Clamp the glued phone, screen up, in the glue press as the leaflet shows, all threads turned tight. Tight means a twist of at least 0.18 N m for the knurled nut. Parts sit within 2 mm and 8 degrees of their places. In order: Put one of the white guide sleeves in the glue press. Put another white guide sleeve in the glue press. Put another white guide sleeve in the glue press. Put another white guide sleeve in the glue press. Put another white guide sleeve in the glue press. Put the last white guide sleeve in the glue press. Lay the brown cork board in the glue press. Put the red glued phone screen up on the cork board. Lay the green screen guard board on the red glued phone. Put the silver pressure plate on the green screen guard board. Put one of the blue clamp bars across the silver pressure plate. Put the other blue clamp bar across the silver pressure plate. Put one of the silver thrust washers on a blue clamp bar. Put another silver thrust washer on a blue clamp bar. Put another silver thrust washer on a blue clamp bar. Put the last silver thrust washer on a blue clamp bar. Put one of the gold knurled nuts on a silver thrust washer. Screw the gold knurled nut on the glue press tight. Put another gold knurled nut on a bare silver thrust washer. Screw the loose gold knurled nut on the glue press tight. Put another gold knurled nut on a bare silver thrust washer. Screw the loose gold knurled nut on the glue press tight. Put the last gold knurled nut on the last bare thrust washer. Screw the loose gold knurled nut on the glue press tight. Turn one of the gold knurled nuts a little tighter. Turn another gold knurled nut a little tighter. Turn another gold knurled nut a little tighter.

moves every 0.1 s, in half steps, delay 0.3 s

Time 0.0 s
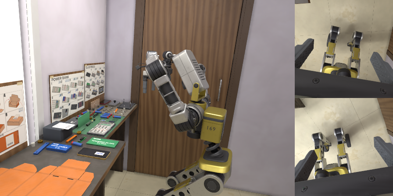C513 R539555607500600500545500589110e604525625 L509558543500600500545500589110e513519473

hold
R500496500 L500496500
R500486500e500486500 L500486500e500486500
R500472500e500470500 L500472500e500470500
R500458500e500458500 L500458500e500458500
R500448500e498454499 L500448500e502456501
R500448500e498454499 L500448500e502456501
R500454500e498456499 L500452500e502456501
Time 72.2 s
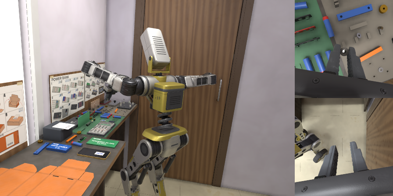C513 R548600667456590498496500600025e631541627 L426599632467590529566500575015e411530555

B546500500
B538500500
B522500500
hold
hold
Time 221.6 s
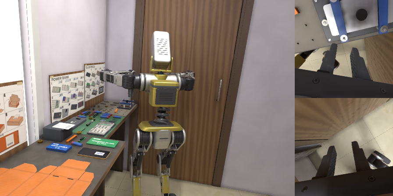C513 R539600678520592533587499450031e599543673 L470601684500600500560500580027e421549631

B451500500
B444500499
B441500499
B444500500
B451500500
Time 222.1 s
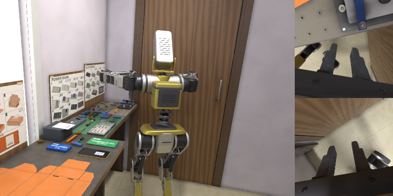C513 R543600662520592533587499450031e602543660 L474601667500600500560500580027e424549617

B463500500
B477500500
hold
B500500502
B502500507
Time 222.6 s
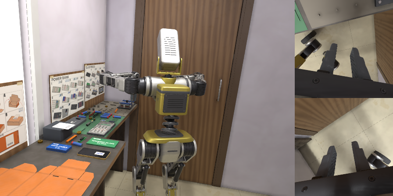C513 R549600636520592533587499450031e608543633 L479600642500600500560500580027e430549591

B501500512
B500500517
B499500522
B499500526
R498500499 B500500531
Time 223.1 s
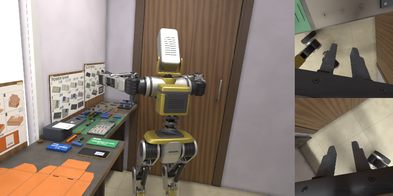C513 R547600636519592534588499452031e607543632 L477601640500600500558500581027e430549587

B500500535
B500500539
L498500499 B500500543
B500500548
B500500552
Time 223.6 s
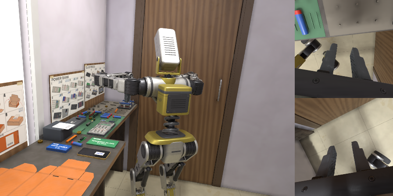C513 R535600637515592536593499462031e596543639 L466601633500600500549500587027e425549575

B500500555
B500500559
B500500562
B500500566
R498500499 B500500569
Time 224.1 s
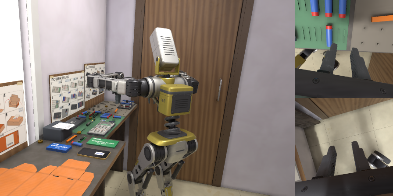C513 R516600634509592538598499480031e577543647 L448601617500600500532500595027e419549554

B500500572
B500500574
B500500577
L499500497 B500500579
B500500581
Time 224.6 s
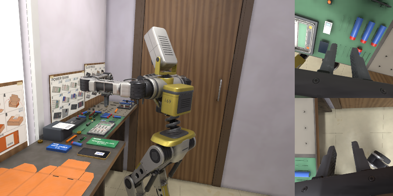C513 R492600625499592539600499506031e547543653 L430601592500600500507500600027e418549524

B500500583
B500500585
L500500500500498500500 B500500586
B500500587
B500500588
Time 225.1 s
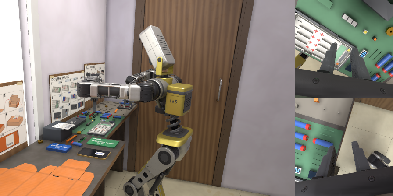C513 R467600607487592537594499535031e512543650 L419601557500600500477500597027e427549489

B500500588
B500500589
B500500589
B500500589
B500500588
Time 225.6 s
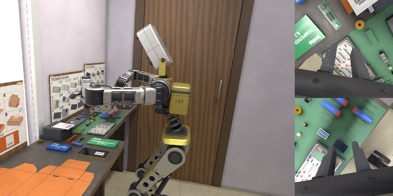C513 R448600580476592531578499563031e477543636 L418601517500600500446500584027e447549455

B500500587
B500500587
B500500586
B500500584
B500500582
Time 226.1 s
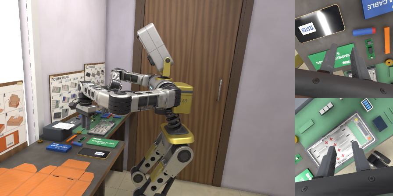C513 R438600548468592521553499585031e447543610 L430601479500600500422500563027e478549430

B500500581
B500500579
B500500576
B500500573
L499500502 B500500571
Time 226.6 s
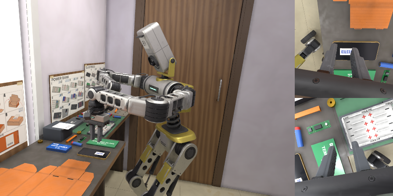C513 R439600517463592510525499597031e429543579 L452601448500600500407500536027e513549416

B500500568
B500500565
B500500562
B500500558
B500500554
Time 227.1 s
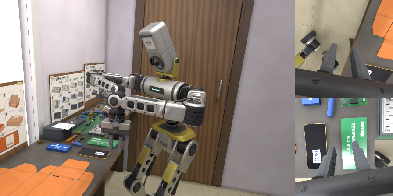C513 R447600491461592500498499600031e421543547 L478601429500600500401500510027e546549414

B500500550
B500500547
R499500502 B500500543
B500500538
B500500534
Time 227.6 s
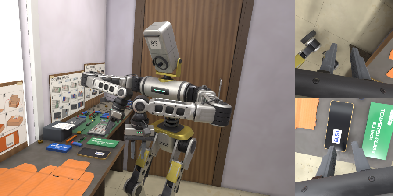C513 R458600473462592492478499598031e421543522 L501601418500600500401500489027e571549418

L497500501 B500500529
B500500525
B500500520
L500500500500502500500 B500500516
B500500511
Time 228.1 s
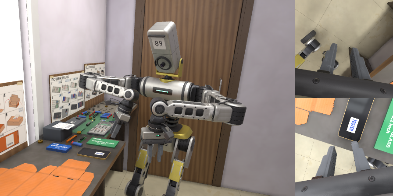C513 R466600463463592487465499594031e424543506 L516601414500600500403500477027e587549423

R497500501 B500500506
hold
R500500500
hold
hold
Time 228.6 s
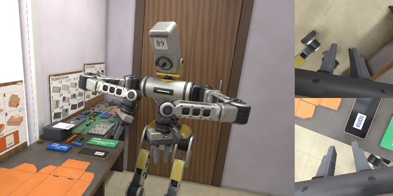C513 R469600460464592486461499592031e425543500 L521601414500600500404500473027e593549426

hold
R500500500516460506500
R500500500533418512500
R500500500539400517500
R500500500540400515500
R500500500540400515500
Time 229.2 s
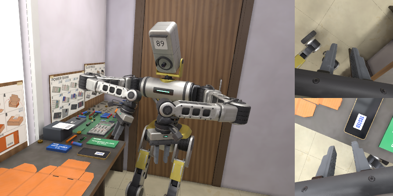C513 R469600460464592486452495588031e425542500 L521601414500600500404500473027e592549426

R500500500539400514500
R500500500539398514500
R499500502536406515500
R492500502522446510500
R485502504507488504500
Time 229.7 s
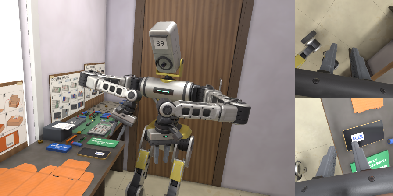C513 R469600460464592486407465509031e426539500 L521601414500600500404500473027e592549426

R474504507496514502500
R464506510492526502500
R456506512491532503500
R451506513491534503500
R449506514491536503500
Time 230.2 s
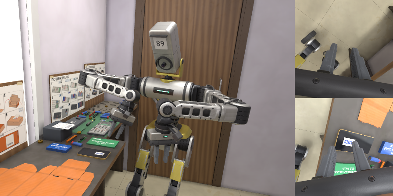C513 R466601461462592486414460468031e424538502 L521601414500600500404500473027e592549426

R449506514489536502500
R451506513488536504500e483500529
R451506513489536505500
R449506514491536503500
R449506514491536503500
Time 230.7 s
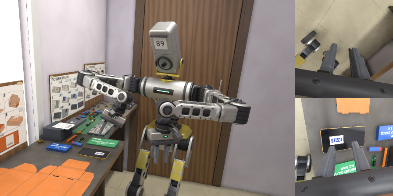C513 R454602464457590491410457500031e419540510 L521601414500600500404500473027e592549426

R449506514489536502500
R451506513489536502500
R449506514491536503500
R449506514489536505500
R451506515489536505500
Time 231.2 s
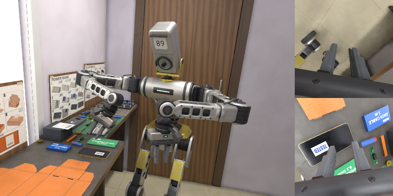C513 R440604468452588497417456534031e415541518 L521601414500600500404500473027e592549426

R452506514491536503500
R452506514489536502500
R451506515488536504500
R451506515489536505500
R452508514491536503500
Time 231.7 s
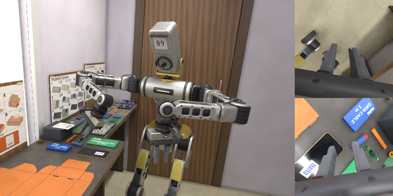C513 R427606472450586506435458563031e412543525 L521601414500600500404500473027e592549426

R452508514489536502500
R452506514489536502503
R452506514491536503500
R452506514491534503500
R452508514489534505500
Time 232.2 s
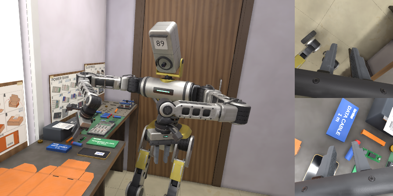C513 R414608475451586514461464585031e410545531 L521601414500600500404500473027e592549426

R452508514488536504500
R452508514489536502500
R452506514491536503500
R452506514489536505500
R452506514488536504500e500496507
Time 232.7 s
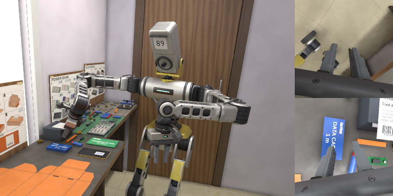C513 R401609479454586521492472596034e409547536 L521601414500600500404500473027e592549426

R452508514489536502500
R453506512491536503500
R455508513491534503500
R455508513489534505500
R452506514488536504500
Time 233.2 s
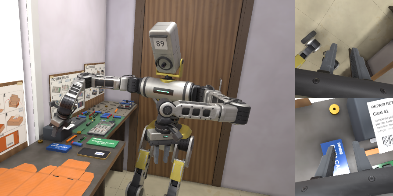C513 R388611483460588527526482595034e409547538 L521601414500600500404500473027e592550426

R453506512489536502500
R453508512491536503500
R456508512489534505500
R459506511489532505500
R464506510491530503500
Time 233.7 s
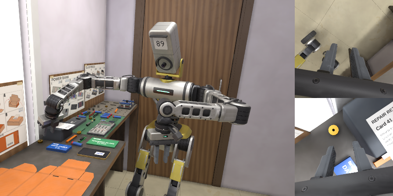C513 R376613486468590531556492582034e409549538 L521601414500600500404500473027e592550426

R475508505494520501500
R486510503497508501500
R494508501
hold
R500500500
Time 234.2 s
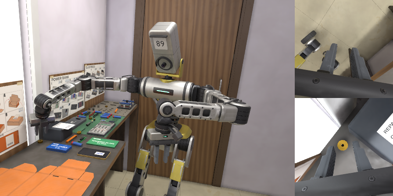C513 R366615489474591532577500564034e409550536 L521601414500600500404500473027e592550426

hold
R500500500
R498508499
R498518499
R498532499
R497540498
